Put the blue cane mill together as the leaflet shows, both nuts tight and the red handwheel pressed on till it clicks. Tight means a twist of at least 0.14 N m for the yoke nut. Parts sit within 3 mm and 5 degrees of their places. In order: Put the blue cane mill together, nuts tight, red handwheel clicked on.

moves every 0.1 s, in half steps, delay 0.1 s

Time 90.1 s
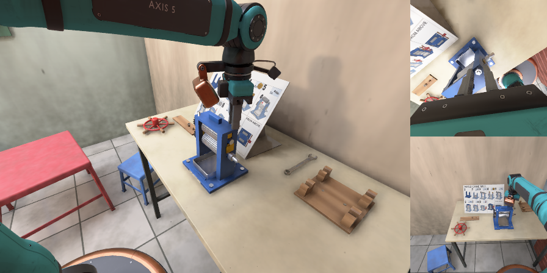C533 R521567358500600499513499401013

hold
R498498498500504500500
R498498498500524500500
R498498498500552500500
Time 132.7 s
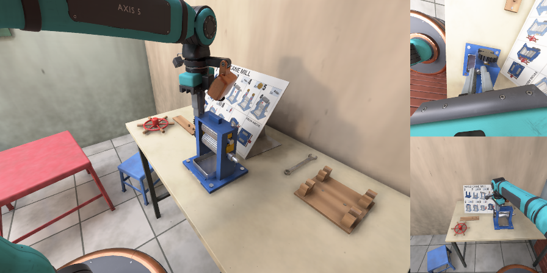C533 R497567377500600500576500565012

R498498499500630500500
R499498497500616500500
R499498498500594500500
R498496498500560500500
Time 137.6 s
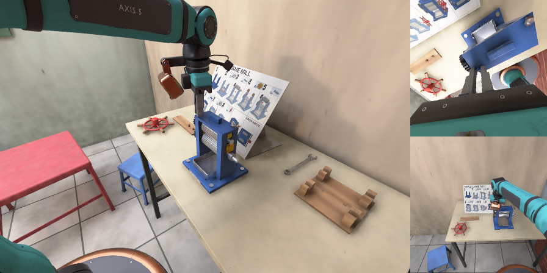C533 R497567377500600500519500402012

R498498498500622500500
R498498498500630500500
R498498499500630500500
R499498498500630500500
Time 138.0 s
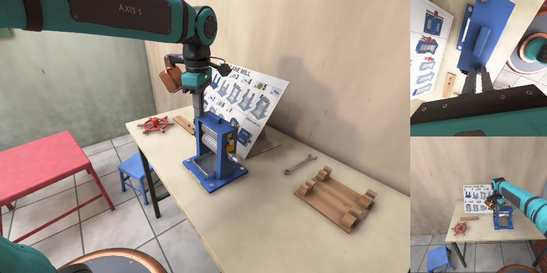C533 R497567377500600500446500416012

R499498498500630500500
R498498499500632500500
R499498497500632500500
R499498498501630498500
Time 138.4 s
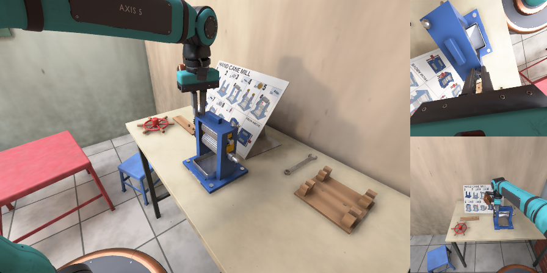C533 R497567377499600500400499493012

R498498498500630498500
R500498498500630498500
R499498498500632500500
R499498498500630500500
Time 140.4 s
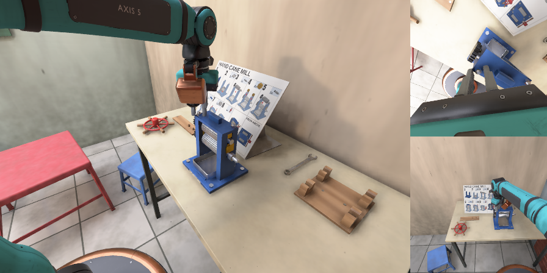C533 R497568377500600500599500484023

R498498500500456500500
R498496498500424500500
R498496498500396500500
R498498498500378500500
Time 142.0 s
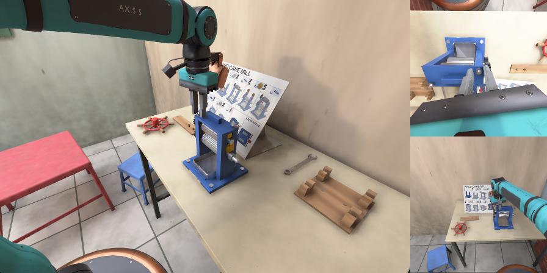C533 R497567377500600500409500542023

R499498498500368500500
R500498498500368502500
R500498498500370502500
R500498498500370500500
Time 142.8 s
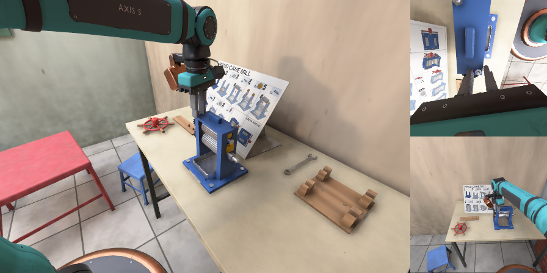C533 R497567377500600500456500410023

R497498499500380500500
R498498500500398500500
R500498500500428500500
R500498498500462500500
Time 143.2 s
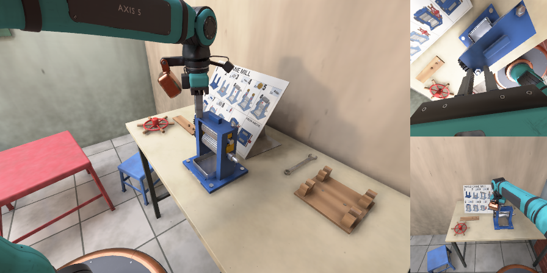C533 R497567377500600500530500405023

hold
hold
hold
R498498499500500500477
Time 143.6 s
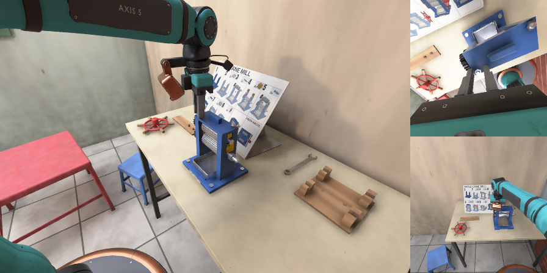C533 R497568377500600500536500407023

hold
hold
hold
R499496497500506500500
R499496497500528500500
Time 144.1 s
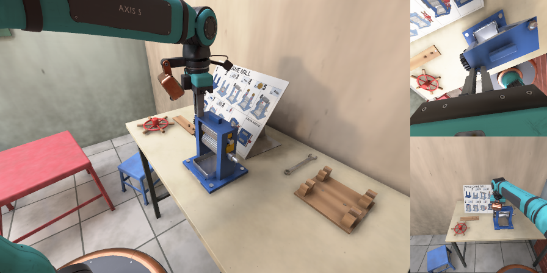C533 R497568377500600500535500406012

R499496497500556500500
R499498497500588500500
R498498498500612500500
R498498498500626500500
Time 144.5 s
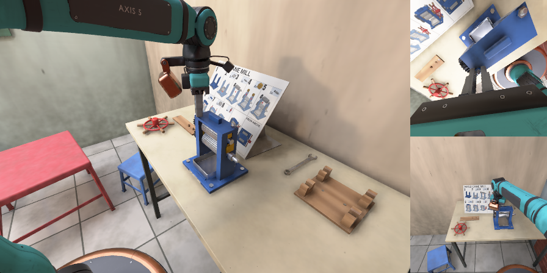C533 R497568377500600500489500401012

R500498498500630500500
R499498498500632500500
R499498498500632500500
R499498499500630500500
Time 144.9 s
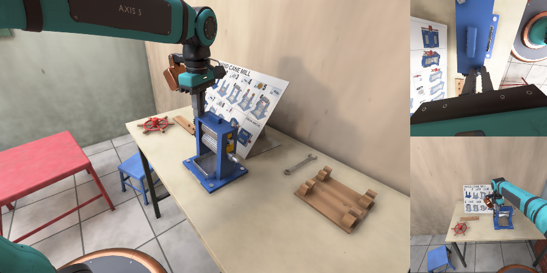C533 R497568377500600500426500433012

R500498497500630500500
R499498497500630500500
R498498498500632500500
R498498498500632500500
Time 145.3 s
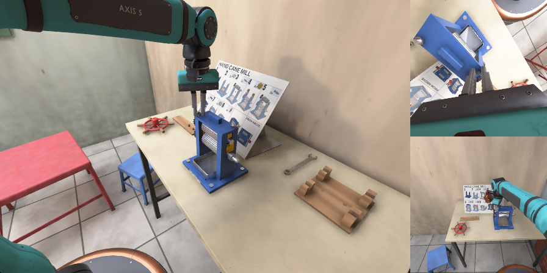C533 R497568377500600500400500509012

R500498498500630500500
R499498498499630498500
R499498498499630498500
R500498497499632499500
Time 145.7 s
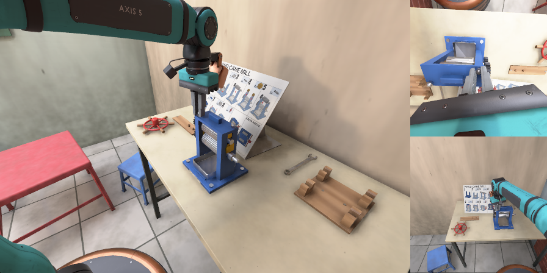C533 R497568377500600500439500579012

R499498497500632500500
R499498497500630500500
R498498498500630500500
R500498498500630500500
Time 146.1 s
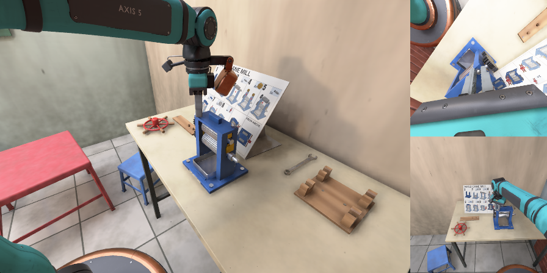C533 R497568377500600501527499596012

R499498498500632500500
R499498498498632501500
R500498497498630501500
R500498497500628500500
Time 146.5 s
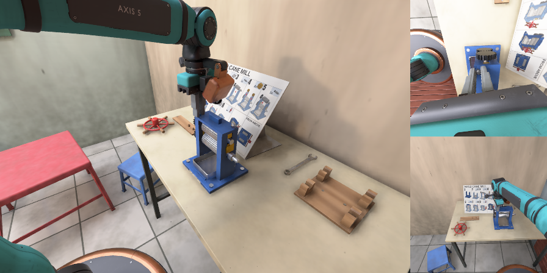C533 R497568377500600500589500546012

R499498497500614500500
R499498498500592500500
R498496498498556500500
R500496498498526500511
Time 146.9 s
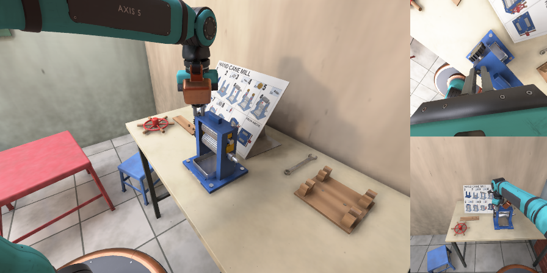C533 R497568377500600500599500487012

hold
hold
hold
R498500498500498500500
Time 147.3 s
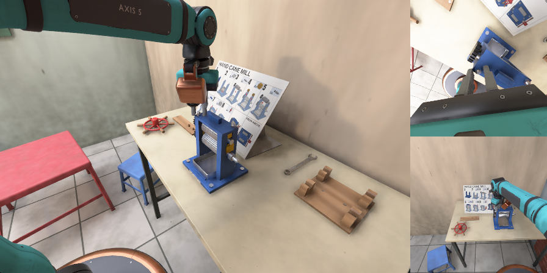C533 R497568377500600499599500484023

R498500498500476500500
R498498498500448500500
R500498498500414500500
R500498498500390500500
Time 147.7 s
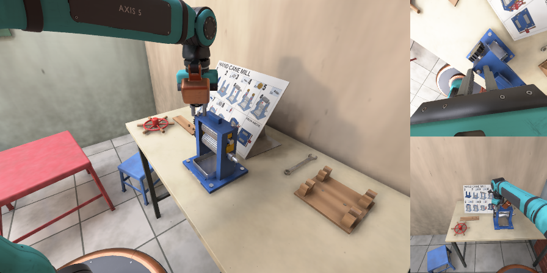C533 R497568377500600499599500511023

R498498498500374500500
R498498499500370500500
R498498499500370500500
R498498499500370500500
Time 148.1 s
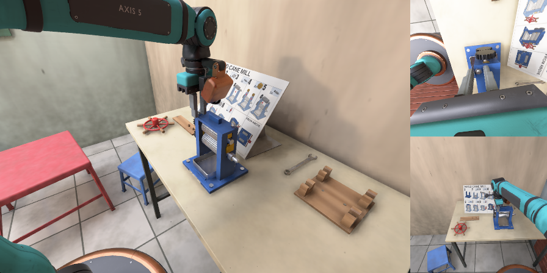C533 R497568377500600500553500585023

R499498498500370500500
R499498498500368500500
R500498498502368500500
R498498498502368500500
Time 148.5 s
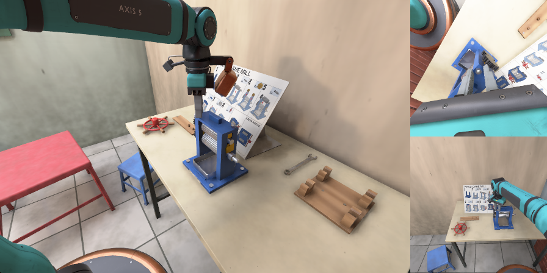C533 R497568377500600500473500596023

R498496498502370500500
R498496499500370500500
R498498499500370500500
R499498499500370500500
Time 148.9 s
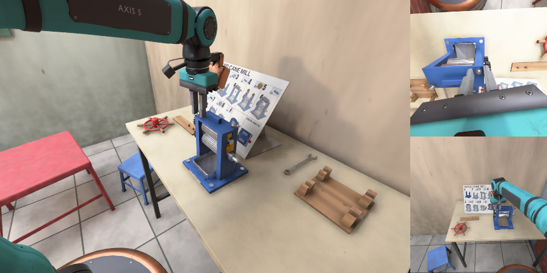C533 R497568377500600500411500546023

R499498498500370500500
R499498498500370500500
R500498498500368500500
R500498498500368500500
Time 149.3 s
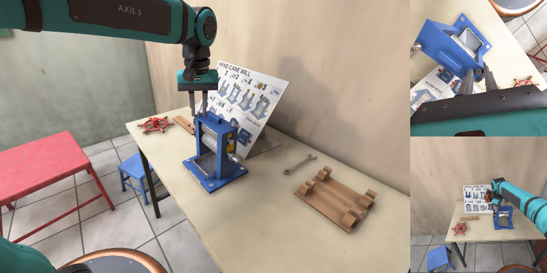C533 R497568377500600500406500466023

R499498498500368500500
R498498499500370500500
R498498499499370502500
R499498498498370501500
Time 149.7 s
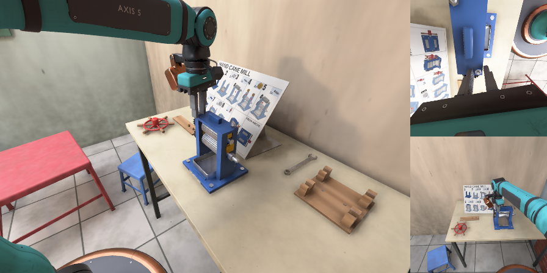C533 R497568377500600500452500412023

R499498498500370500500
R499498498500384500500
R500498498500406500500
R500498500500440500500
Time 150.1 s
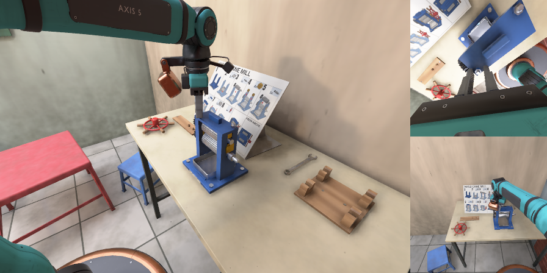C533 R497568377500600500528500404023

R498498500
R498498499500492500500
hold
hold
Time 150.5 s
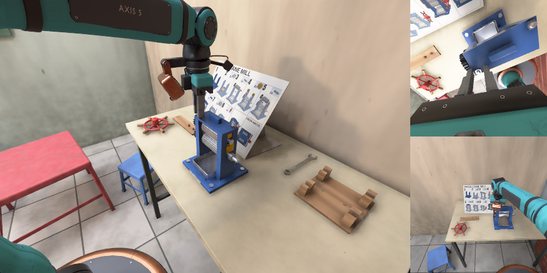C533 R497568377500600500536500407023

R499498497500500500477
hold
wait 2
R499498497500502500500
R499498497500522500500
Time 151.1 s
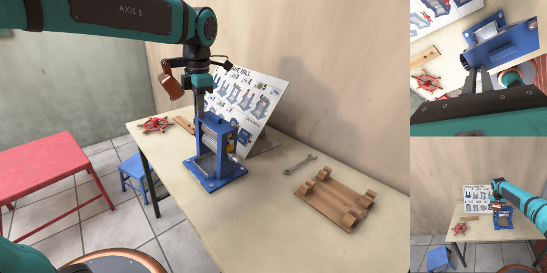C533 R497568377500600500536500407012

R499498497500548500500
R499498497500582500500
R499498498500606500500
R498498498500622500500
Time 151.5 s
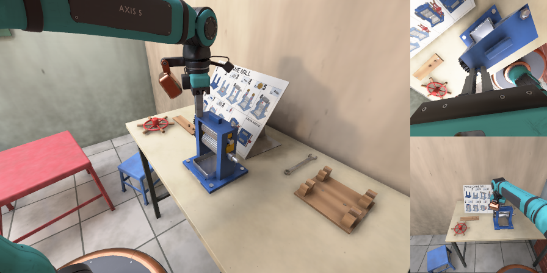C533 R497568377500600500493500400012

R498498498500626500500
R499498498500628500500
R499498498500628500500
R499498498500628500500
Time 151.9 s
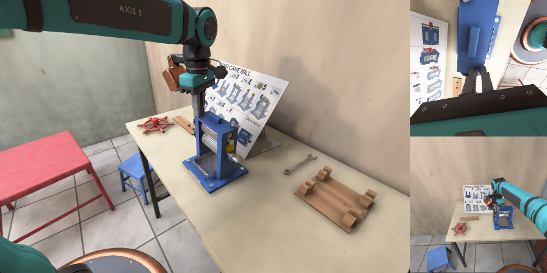C533 R497568377500600500430500428012

R498498499500628500500
R499498497500628500500
R499498498500628500500
R498498498500626500500
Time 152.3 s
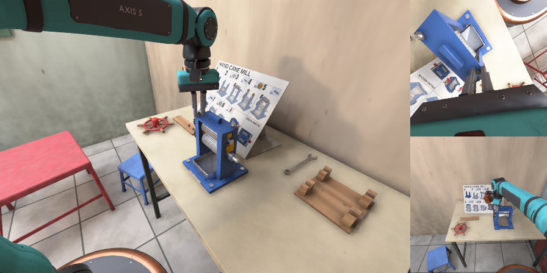C533 R497568377499600500400499501012

R500498498500626500500
R499498498500628500500
R499498498499628498500
R499498498499628498500
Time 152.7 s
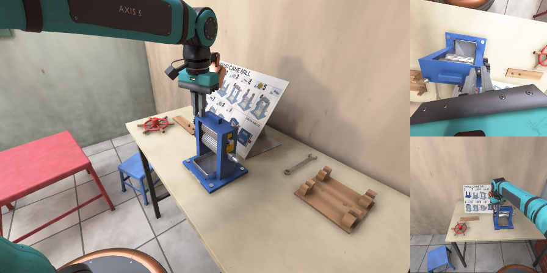C533 R497568377500600501439499579012

R500498497498628499500
R499498497500628500500
R499498498500628500500
R500498498500628500500
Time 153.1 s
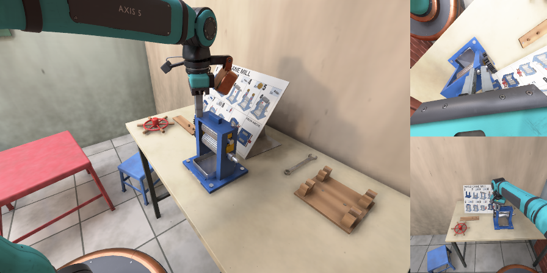C533 R497568377500600500505500600012

R500498498500628500500
R499498498500626500500
R499498498500612500500
R500498497500592500500
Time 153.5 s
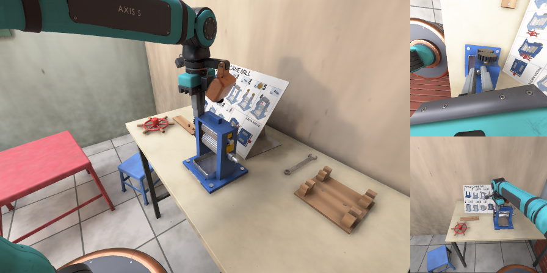C533 R497568377500600500579499561013

R500498497500560500500
R499498497499530502500
hold
hold
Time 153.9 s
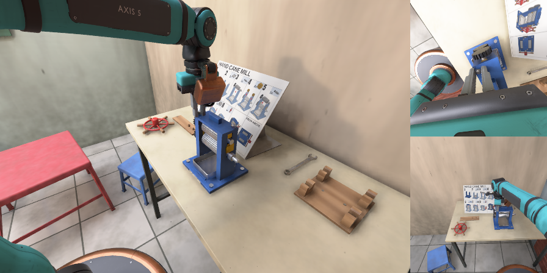C533 R497568377500600500592500538014

R498498499500502500510
hold
hold
hold
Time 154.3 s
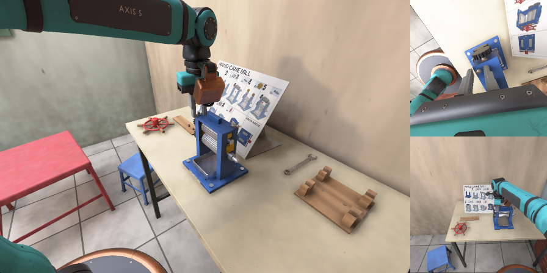C533 R497568377500600500593500537024

R499496497
R499488497
R498476499
R498462499501492498500
R497452501503484499503
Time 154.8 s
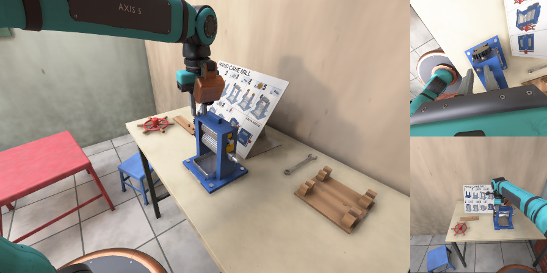C533 R497565377500600500592500538024

R497460501505466498500
R497476503507448499500
R495490504508434497500
R495496508510428495503
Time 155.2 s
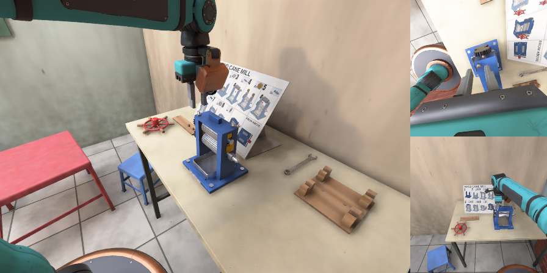C533 R496560378500600504578497563027

R490500512511428493500
R483504520510428493504
R473512531508430491500
R465518543508430490504
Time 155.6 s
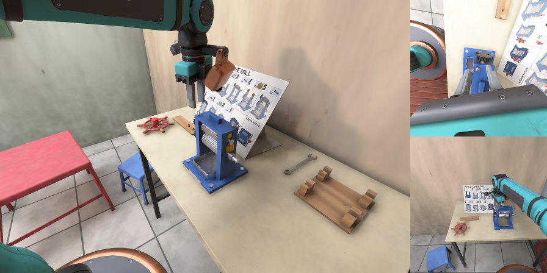C533 R494561381502599510542490590034

R455526554508428489500
R445530563509428489505
R436538573510428488500
R429542583511430487504
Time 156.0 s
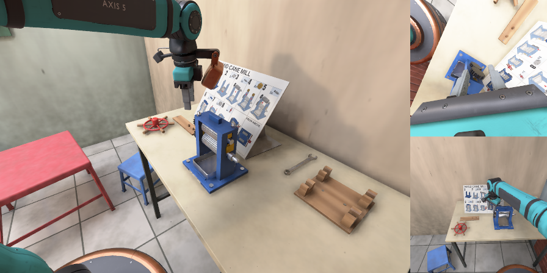C533 R485566392503599516498484599043

R424544588510430486500
R423546590510430485504
R421548589508430484500
R423550588508430484500
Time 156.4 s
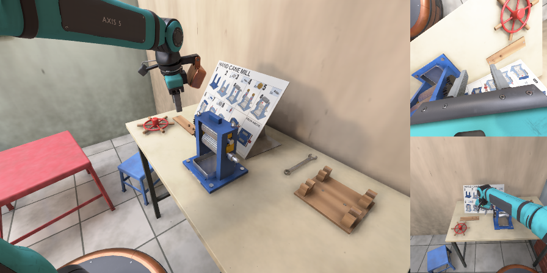C533 R471575408504597522454482587051

R423552586509430482500
R422556585510432482503
R422560583509432481500
R422564581508432479500
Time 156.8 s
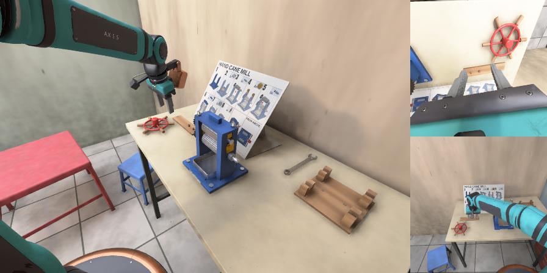C533 R459584422504596528423486562054

R425566577509434479500
R427564571509438479500
R441552556506450482500
R460536538505464488500
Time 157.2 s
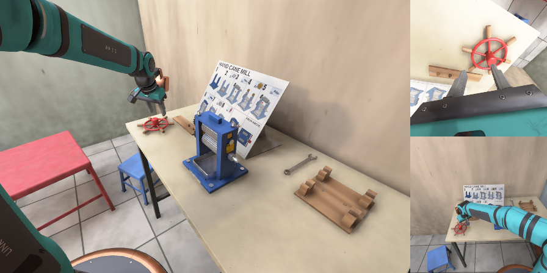C533 R446596436505594533403496526054

R478518519503480493500
hold
hold
hold
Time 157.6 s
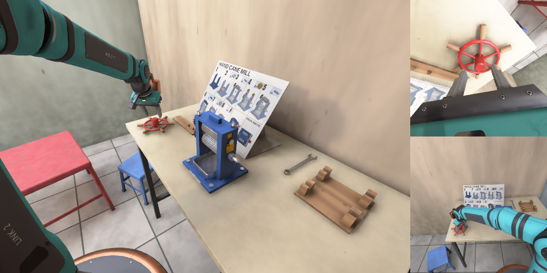C533 R442600440505594535401500514054

hold
hold
hold
R502498498
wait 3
R500504502
R499514504
R497528510
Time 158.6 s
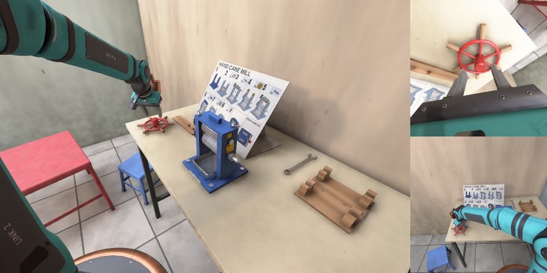C533 R442601440505594535401500514054

R498536512502500502500
R500534512
R501528510
R501520506
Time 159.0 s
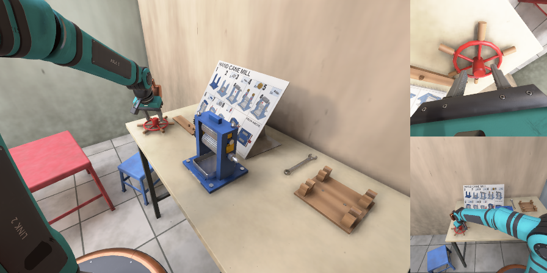C533 R442608443504593536401499514054

R501512504
R500504500
hold
R500498498500500500460
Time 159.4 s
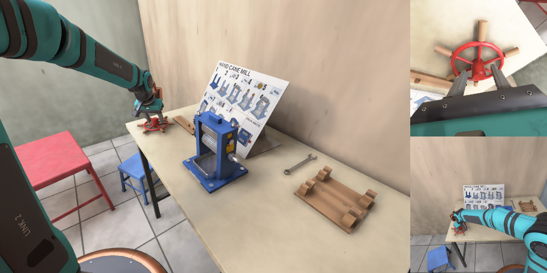C533 R442609444504593536401499514054

R500496498500500500460
R500496498500500500460
R502496498500500500470
hold
R500488498
R499478496
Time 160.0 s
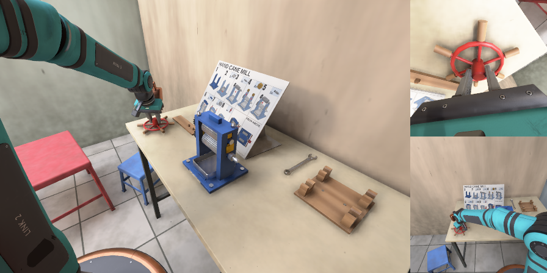C533 R442609444504593535401499514029

R499458496
R502446498
R500448498
R500460498
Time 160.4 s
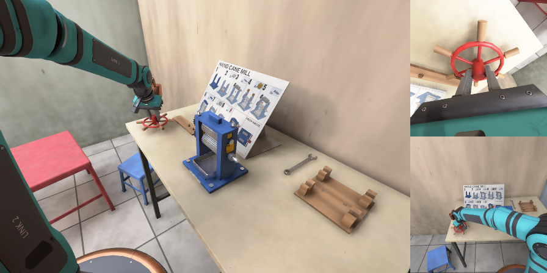C533 R442602444504593536401499514029

R500478498
hold
hold
hold
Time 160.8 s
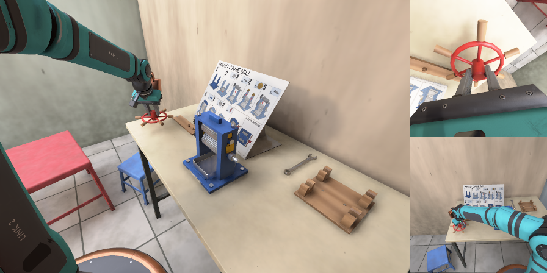C533 R442599444504593535401499514029

R506484487
R517470475502502500500
R532446453504502501500
R545426435505504503500
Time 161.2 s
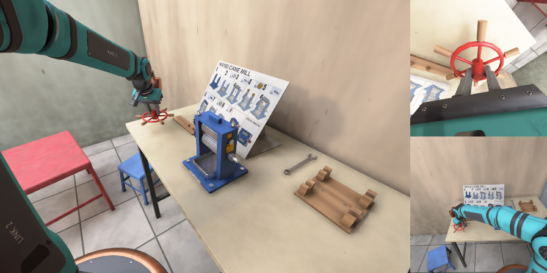C533 R446594439504593537401499515029

R555412419505504503500
R558404414507504503500
R559402412507504503500
R560402411507504503500
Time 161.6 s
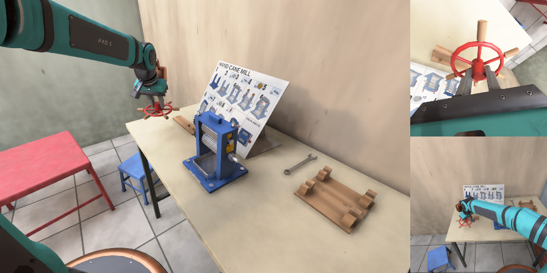C533 R455579426503592540401496516029

R560404411505504503500
R562406412507504503500
R563412411507506505500
R567418408509508506500
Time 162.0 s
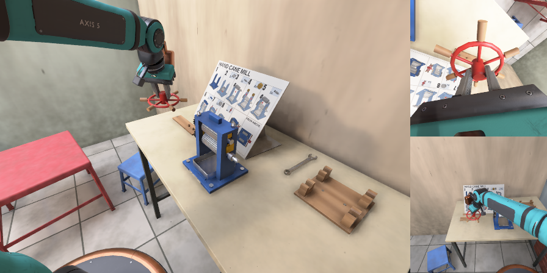C533 R467561408501590544402492519029

R570430407512510510500
R571438408517510511500
R574448406517512513500
R575458407520514514500
